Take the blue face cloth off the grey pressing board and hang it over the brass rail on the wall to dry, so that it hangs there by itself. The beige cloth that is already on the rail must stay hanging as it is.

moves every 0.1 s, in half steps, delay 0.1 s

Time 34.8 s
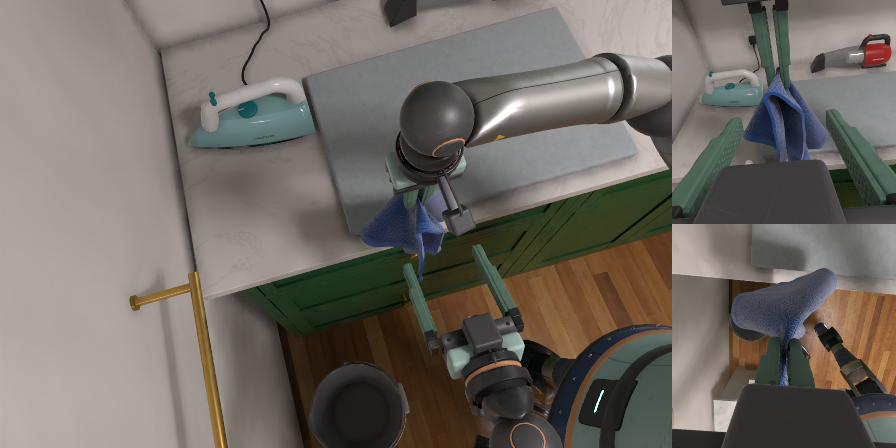C569 R510659320498600509596500527007e576623333 L516655298474531592596500527080e508624178

L494508523
L490512535
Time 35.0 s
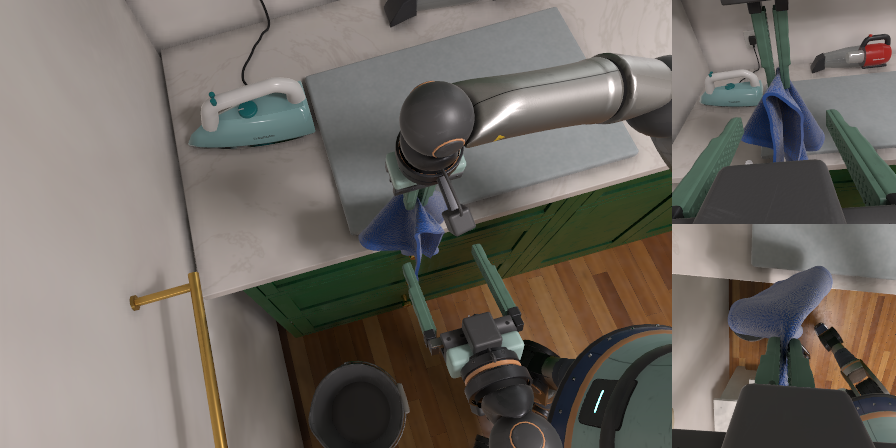C569 R510659320498600509596500527007e576623333 L516655299474531592596500527080e508624179

L490516543
L488516547
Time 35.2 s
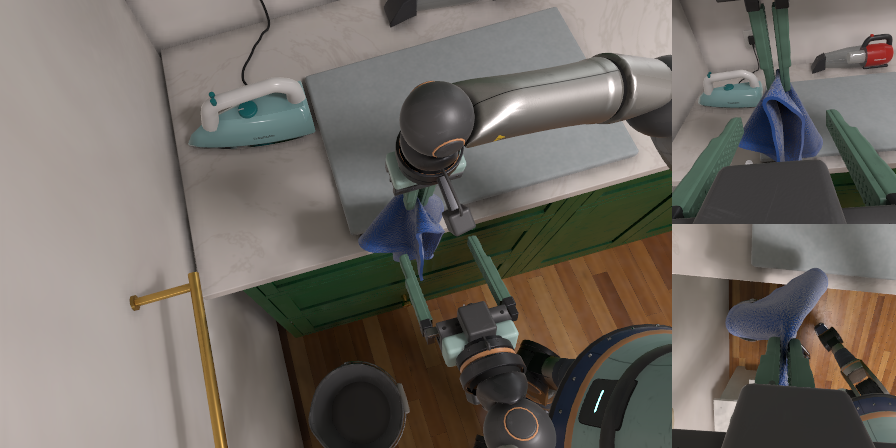C569 R510659320498600509596500527007e576623333 L515656302474531591596500527080e506624183

L487516545502500499480
L489512538
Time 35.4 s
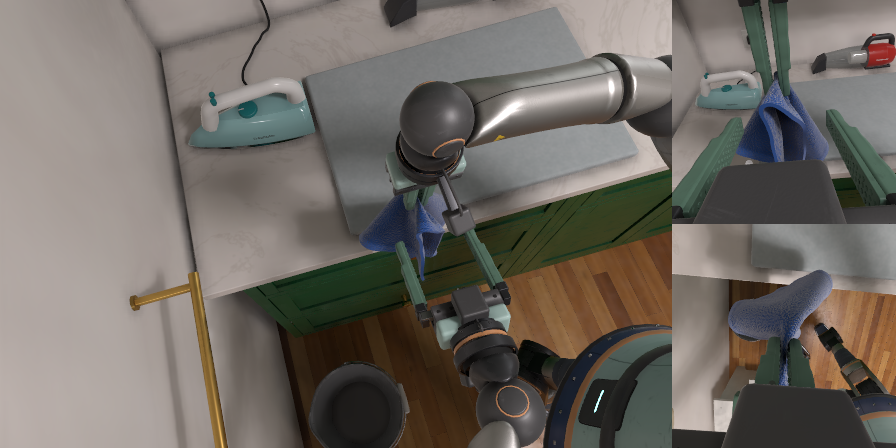C569 R510659320498600509596500527007e576623333 L514658307474531591596500527080e505625188

L493510529
hold
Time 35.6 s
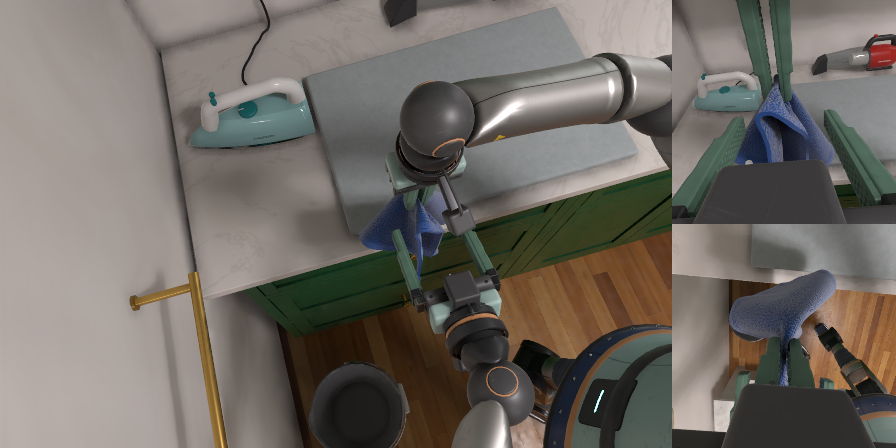C569 R510659320498600509596500527007e576623333 L512660313475531592596500527071e503627193

L499500503
hold
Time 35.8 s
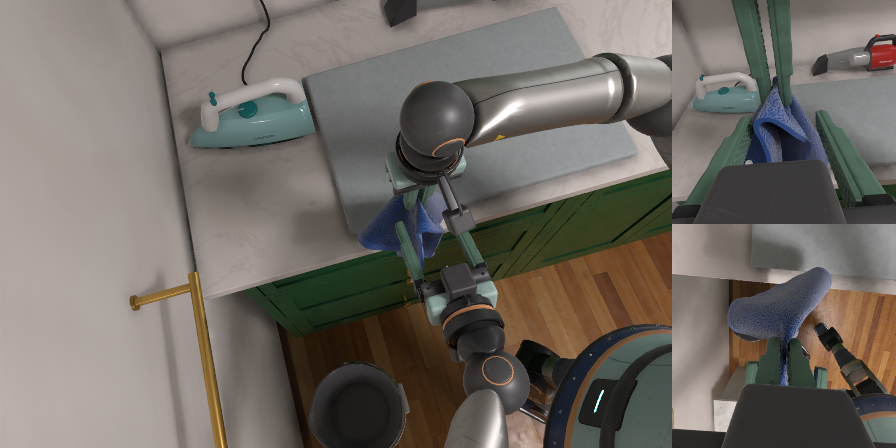C569 R510659320498600509596500527007e576623333 L511660314475531592596500527060e503627194

L500500500500500500460
L500500500500500500460
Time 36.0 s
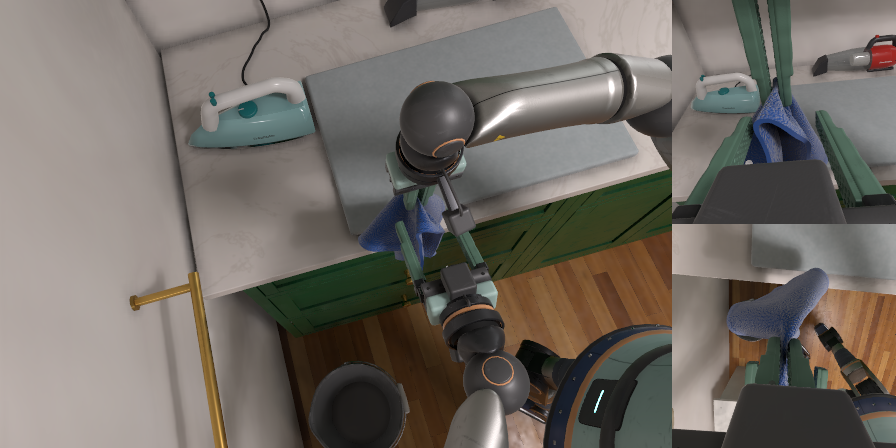C569 R510659320498600509596500527007e576623334 L511660314475531592596500527060e503627194

L500500500500500500460
L500500500500500500460
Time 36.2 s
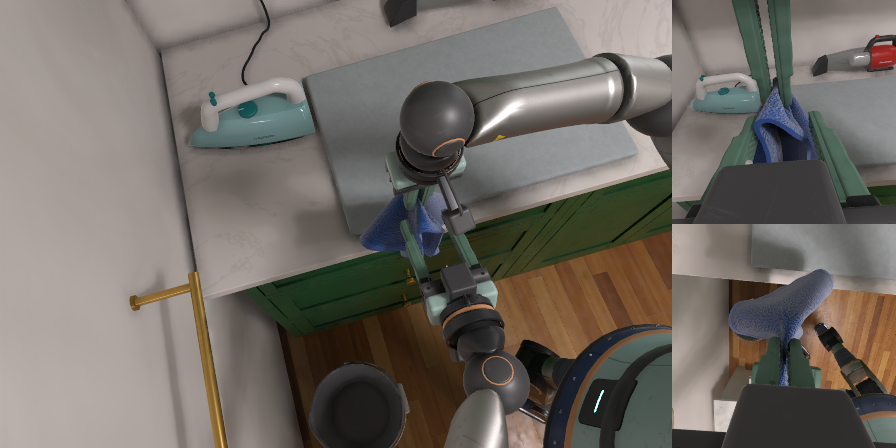C569 R510659320498600509596500527007e576623334 L511660314475531592596500527042e503627194

L500500500500500500490
L500500500500500500490
